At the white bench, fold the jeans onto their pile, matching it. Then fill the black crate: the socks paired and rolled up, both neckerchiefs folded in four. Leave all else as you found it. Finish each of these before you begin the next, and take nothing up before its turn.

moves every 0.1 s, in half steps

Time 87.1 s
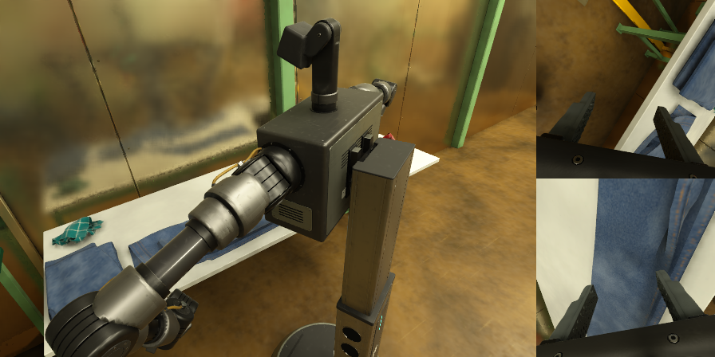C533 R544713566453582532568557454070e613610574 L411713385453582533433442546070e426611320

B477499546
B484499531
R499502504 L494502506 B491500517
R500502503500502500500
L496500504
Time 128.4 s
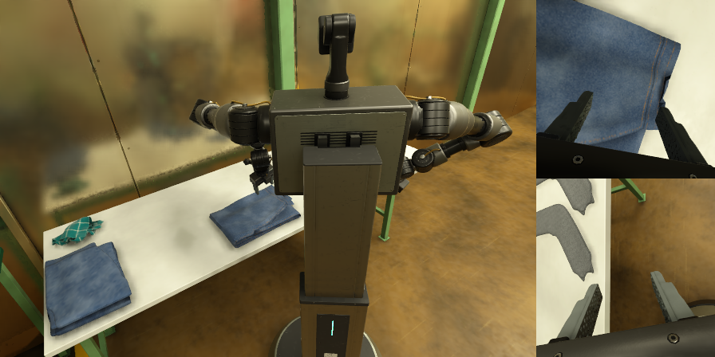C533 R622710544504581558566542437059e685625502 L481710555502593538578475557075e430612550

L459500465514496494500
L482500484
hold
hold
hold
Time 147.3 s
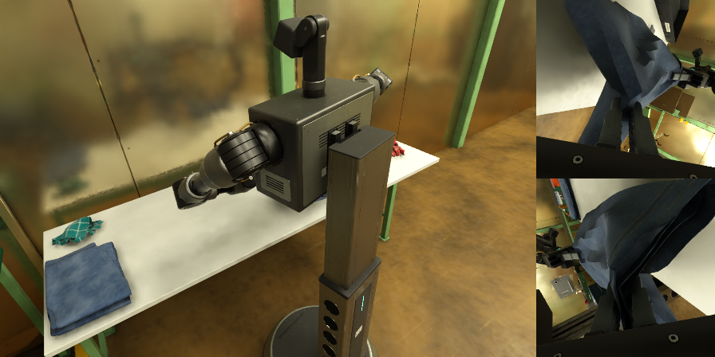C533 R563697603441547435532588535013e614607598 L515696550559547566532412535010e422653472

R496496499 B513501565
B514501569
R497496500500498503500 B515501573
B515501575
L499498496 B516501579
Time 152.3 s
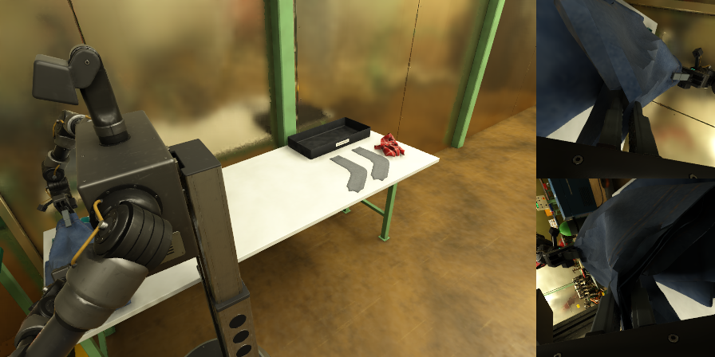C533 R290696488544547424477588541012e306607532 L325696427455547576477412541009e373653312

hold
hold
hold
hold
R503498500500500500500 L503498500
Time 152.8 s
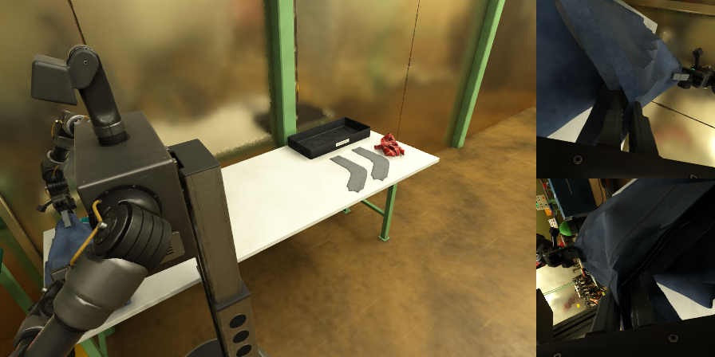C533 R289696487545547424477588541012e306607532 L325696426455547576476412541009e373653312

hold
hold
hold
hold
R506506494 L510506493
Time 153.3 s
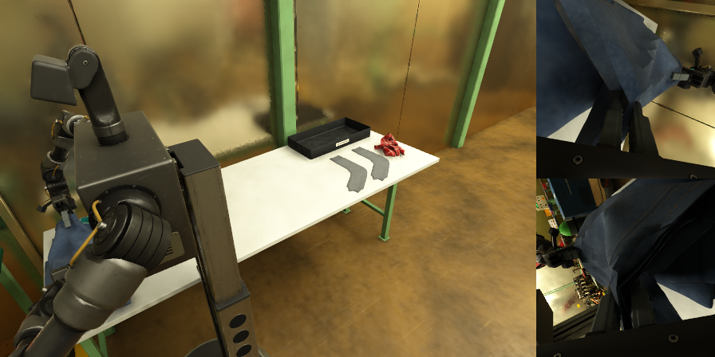C533 R289697487545547424477588541012e306607532 L325696426455547576476412541009e373653312

R510514490500498503500 L516516487
R513520487 L518522484499500499500
R511520489 L516522484499498499500
R508520492501498501500 L513522487
R507520493 L511524491
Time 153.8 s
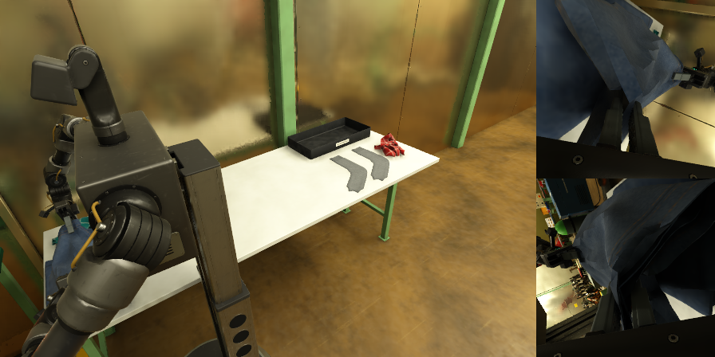C533 R292702484545548425476588542012e306610531 L328702424455548575476412541009e377656311

R504522496 L506522494499500499500
R503524500500500503500 L504524496
R500524500 L503524497
R500524500 L501526499
R503526500501500501500 L501526499499498499500
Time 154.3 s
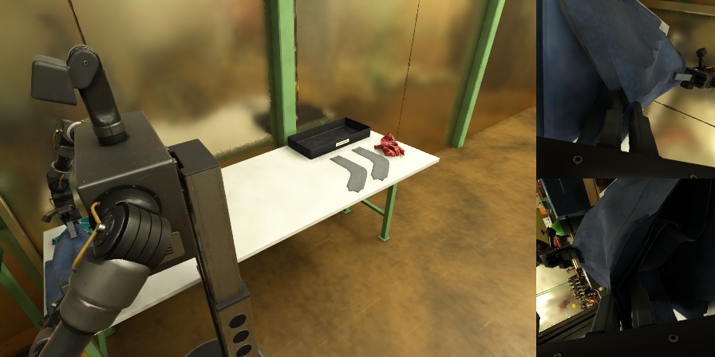C533 R292709484545549425475587542012e305615529 L329709423455549575475413542009e379658312

R501526501 L501528499
R500526500 L501528499499500499500
R500526500501498501500 L501528499
R500528500 L501528499499500499500
R501528499 L503528497
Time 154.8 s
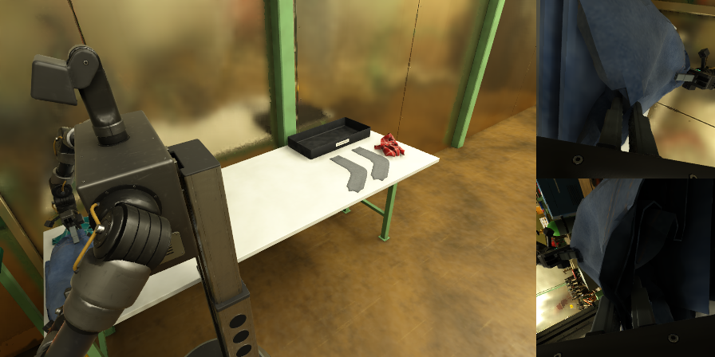C533 R292716484545550426474587543012e304620526 L329716423455550574475413543009e380661314

R501528499501500501500 L501526499
R501526499 L501526499499500499500
R500528500501500504500 L501528499e499504510
R500530500 L501528499
R500530497 L499528499499500499500
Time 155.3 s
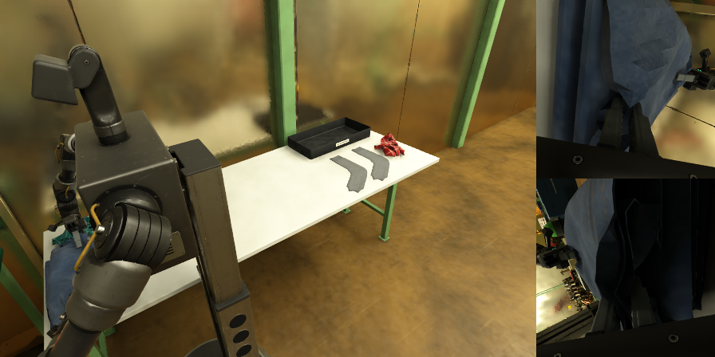C533 R292722484544550426474586543012e305626523 L329723423456550574475413543009e381663317

R500530497 L499528499
R500524497 L499520499
hold
L497514497
R496512496
R496512496 L497514497494498497500
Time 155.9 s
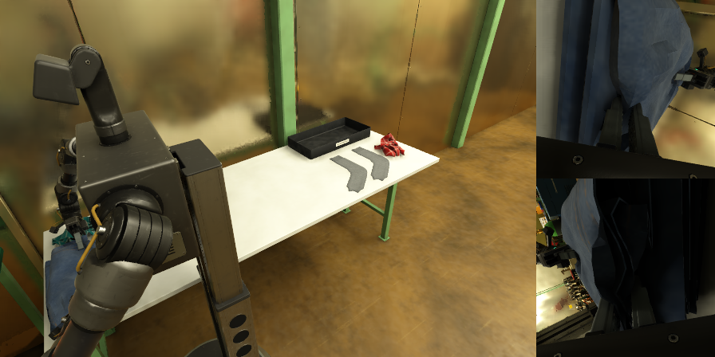C533 R293724485545550426474587542013e305630521 L329724423456549575475413542009e382664318

hold
hold
hold
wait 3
R489498494 L490500496497500497500
R483486492501500501500 L484488493499500499500
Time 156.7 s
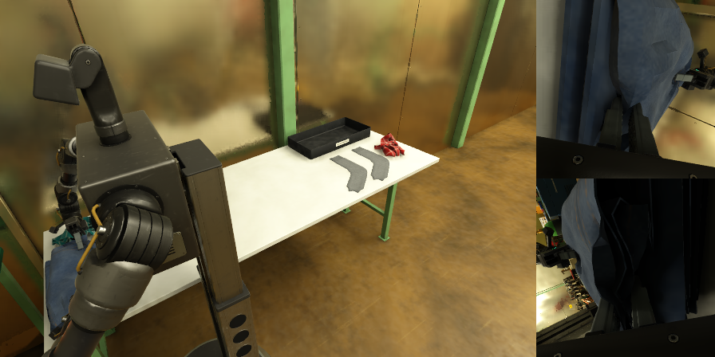C533 R292724485545550426474587542013e305629521 L329724423455550575475413543009e382664318

R475488486 L475488489
R469496480 L469494483
R465500476 L466498477
R467502479 L467500476
R480502486
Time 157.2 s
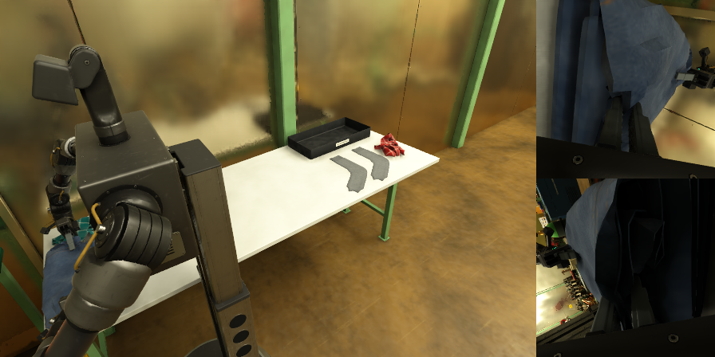C533 R286722481545550426474587542012e302629517 L323722420456550575475413543009e379661316

R496502496 L493502496
R513502507 L511502508
R524502516 L525500514
R537502523 L535502521
R542502525 L542502525
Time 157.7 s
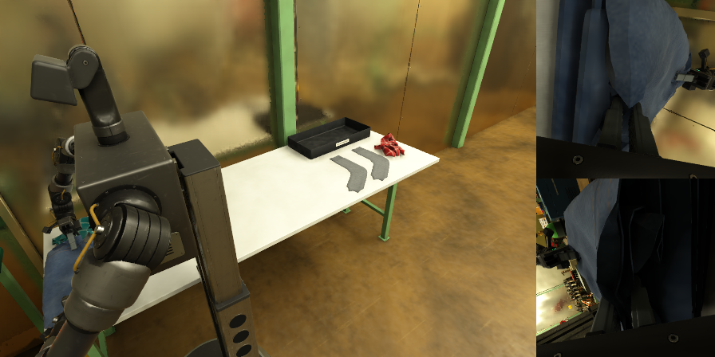C533 R289722482544550426473587542012e303628520 L326722421455550574475413543009e381663317

R544502530 L544502527e511514508
R542500528 L542500528
R540500525 L537500525
R531502520 L530500518
R518502513
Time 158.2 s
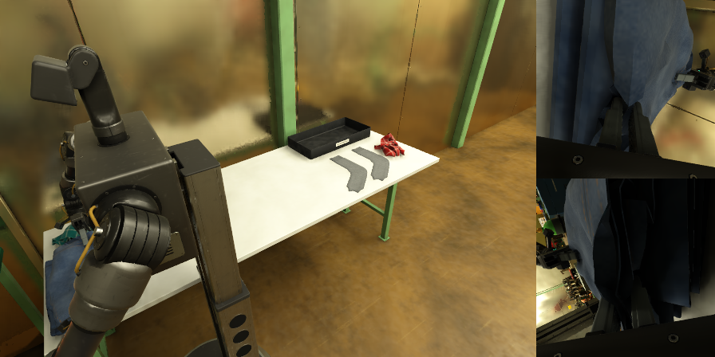C533 R298722488544550425473587542012e307625527 L335722427455550574475413543009e384666319

R506502506 L504502501
R493502496 L490500493
R480502489 L479500487
R469500480 L467502479
R462502476 L462502476
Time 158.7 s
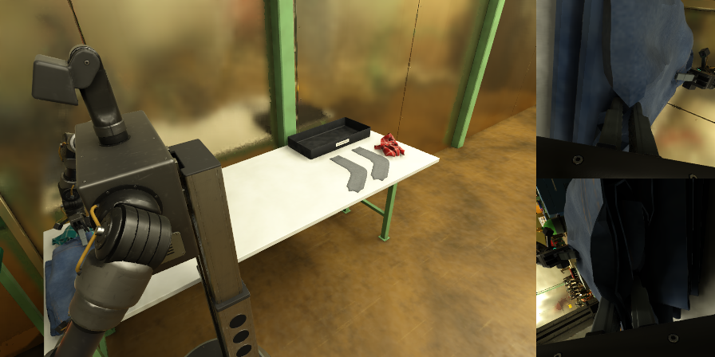C533 R296722488545550426474587542012e306626525 L333722426456550574475413543009e383665318

R472502480 L470502479
hold
hold
hold
hold
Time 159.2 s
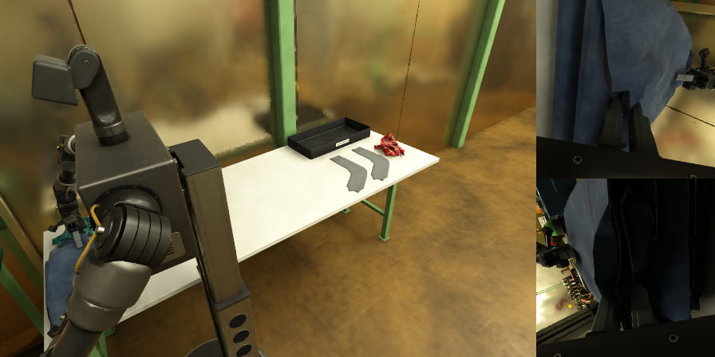C533 R292722485545550426474587543012e304627522 L329722423456550574475413543009e382664317

R500496494500502500510 L496496504500498500510
R504488490500502500517 L494490508500498500520
R504486490 L496484510
R506486494500500500520 L496484507500500500529
R503490497 L499488504
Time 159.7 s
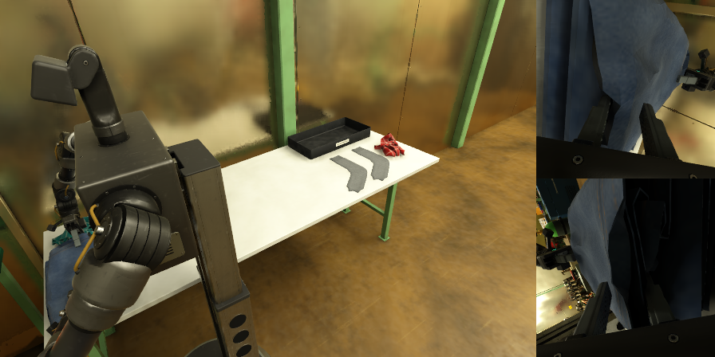C533 R293720483544550426474587543043e305624524 L328720425455550574475413543043e381663318

R501490499 L500492503
R499496504 L504496496
R494498511 L507498490499500499503
R490500518501500501500 L513500479
R486498525501500501504 L516498473499500499500e506490475
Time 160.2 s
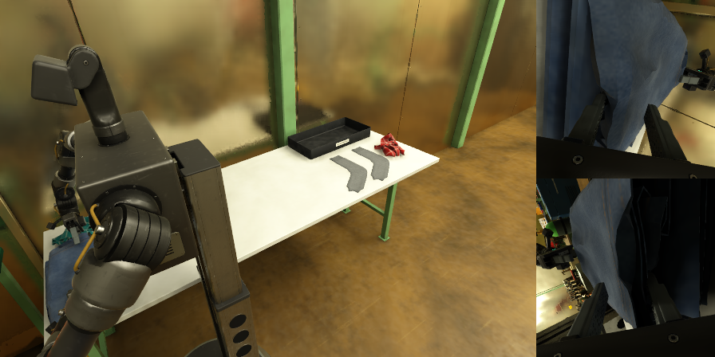C533 R292719485544550426474586543044e305623524 L329719424455550574474414543047e381663316

R482498530501500501500 L518498467
R480498531503500500500 L520498469499500499500
R477498537504500501500 L524498465497500497500
R476494538507500504500 L523494463493500496503
R477490534508500506500 L523492463492500494500
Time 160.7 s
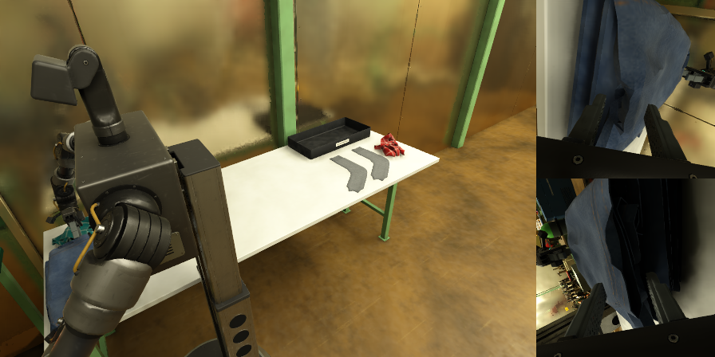C533 R287718494543554428472584546048e304624523 L334718415456554572472416546047e384660307

R482486530508500506503 L521486467492500494504
R492484523513500507500 L520484475487500493500
R501480516516500510500 L516482482483500492500
R507476510517500511500 L514478489483502489500
R507474510518500510500 L516474493483502489503
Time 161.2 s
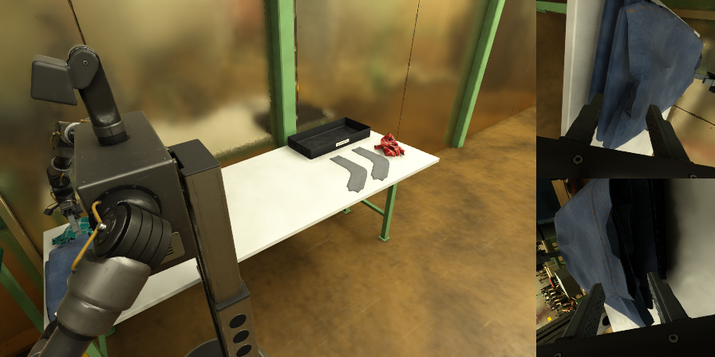C533 R285714499539565434467576555051e304613528 L339714409460564565467424555051e381653302

R507468510518500510500e521450535 L516468496483500489500e448454507
R508464508518500510504e528456540 L517464497480500489500
R513460510518498510500e537462542 L517460503480500489500
R511460508517498511500e540468542 L517458506483500489500
R507472507 L510474504490500493500
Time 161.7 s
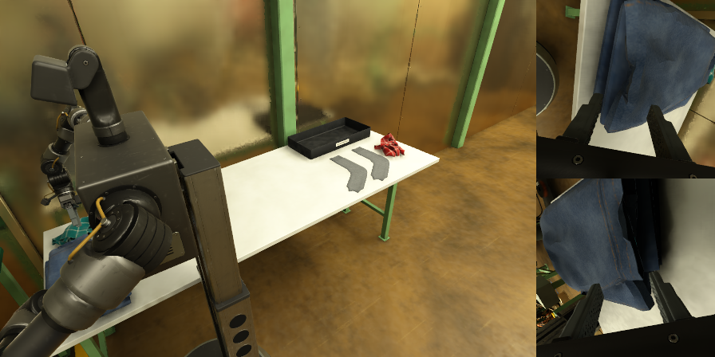C533 R287705502532578446460563567055e312602538 L343704408467577554460436566054e367640306

R503488503504500501500 L504490501494500497500
hold
hold
hold
hold
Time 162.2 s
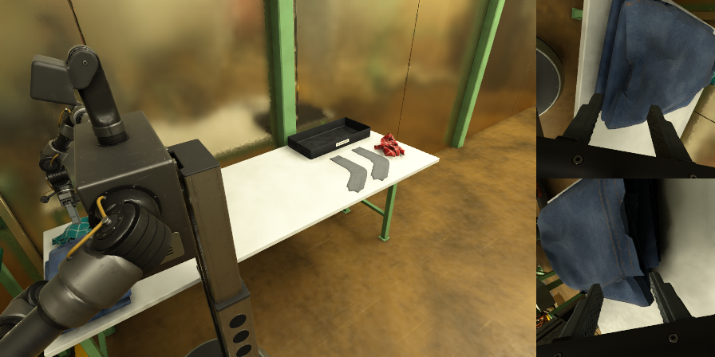C533 R287703502532579447459561568055e313601539 L343703408468579553459438568054e364638308

hold
hold
hold
R499500496
hold
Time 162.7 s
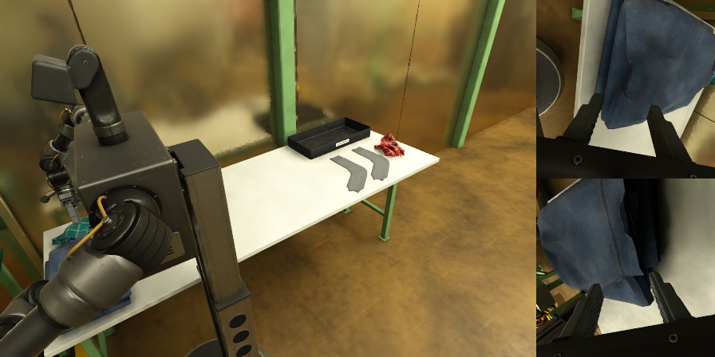C533 R287703502532579447459561568055e313601539 L344703409468579553459438568054e364638308

hold
hold
B497500500
B488500500
B475500500
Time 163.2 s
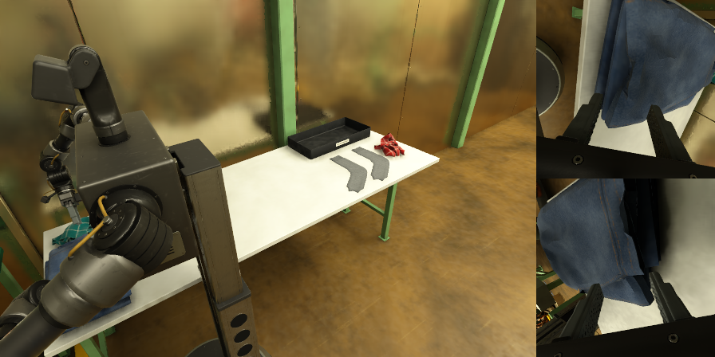C533 R288704502532579447460561568055e315601540 L345703409468579553459438567054e366638309

B462500500
R511494506 B451500499
B443500499
B439500499
B438500500
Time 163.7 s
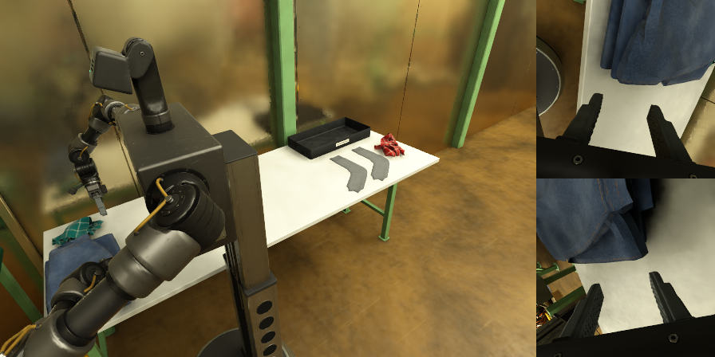C533 R314703516531579447460561568055e339601553 L369703423468579553460438568054e390638322

B440500500
B444500499
B451500499
B463500499
B475500500
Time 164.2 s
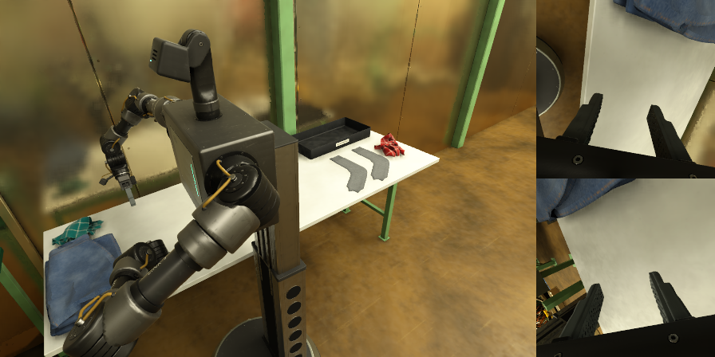C533 R339703530531579447459561568055e364601566 L395703436468579552460438568054e414638335

B488500500
hold
hold
hold
hold
